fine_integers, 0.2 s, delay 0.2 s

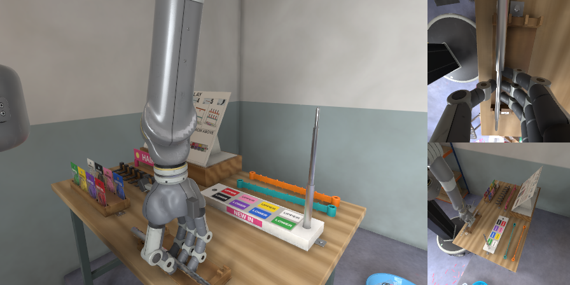R 330 -160 28, 0 0 -100, 89 -46 0, 5, tips 0 -15 175, 30 14 178, 0 13 178, -30 13 178. Base. Camera -41 -343 375, 93 26 -25, 26 -96 -1
32971,-16041,2848,26858,16252,4,484,0,-1509,17457,3034,1440,17822,0,1305,17761,-3034,1312,17766,0,0,0

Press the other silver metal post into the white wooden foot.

34369,-16496,7454,26352,16164,-816,32,0,2255,15087,3034,-869,16723,0,-779,16792,-3034,-882,16764,3,0,-2
